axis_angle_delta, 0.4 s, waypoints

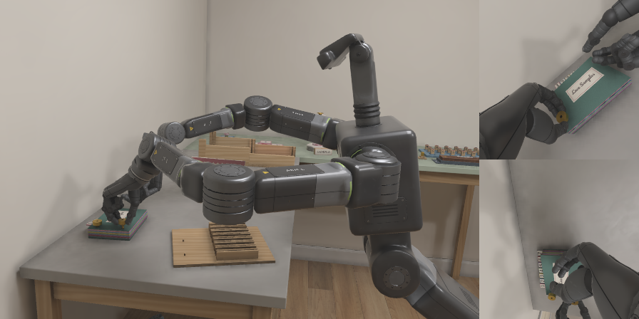R 723 22 82, 55 78 -31, -18 -25 -95, 13, tips 15 33 124, 23 61 125, 6 61 125, -10 40 66, -21 39 60. L 669 154 54, 0 0 -100, -100 7 0, 14, tips 15 -34 124, 24 -64 125, 6 -62 125, -11 -42 56, -22 -42 51. Base. Camera 212 1142 477, 15 -96 -23, -99 -17 4

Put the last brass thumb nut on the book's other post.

right position: 0.0 -0.1 0.0; rotation: -0.84 0.52 -0.13 0.7; gripper: 1.4; thumb: 0.0 -0.1 0.0; index: 0.0 0.0 0.0; middle: 0.0 0.0 0.0; ring: 0.0 0.0 0.0; little: 0.0 -0.1 0.0
left position: 0.0 0.0 -0.8; rotation: -0.03 0.03 -1.00 2.5; gripper: 0.0; thumb: 0.2 -2.1 -0.8; index: -0.2 1.2 -0.4; middle: 0.0 0.8 -0.3; ring: 0.0 0.0 0.0; little: 0.1 0.0 0.0
base: 0.0 0.0 0.0
